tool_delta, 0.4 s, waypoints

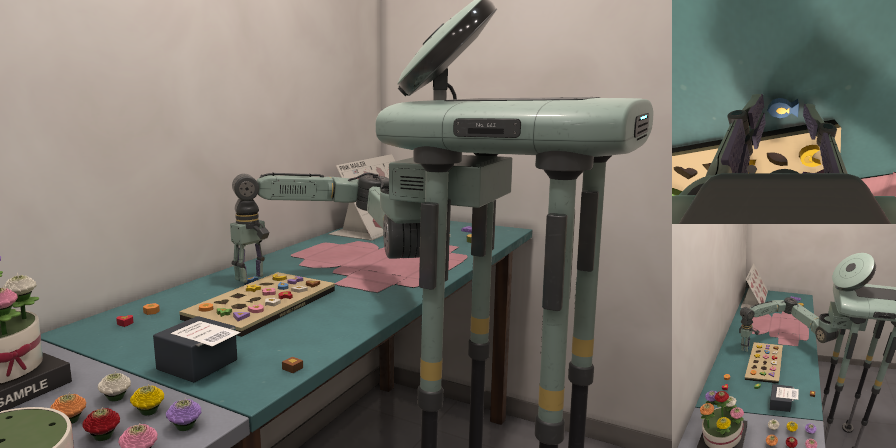R -253 498 1641, 0 100 0, 73 0 69, 51. Base. Camera 1331, 0 22 98, 100 2 0

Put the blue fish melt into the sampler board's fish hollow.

R500500506500500500483 B500500500
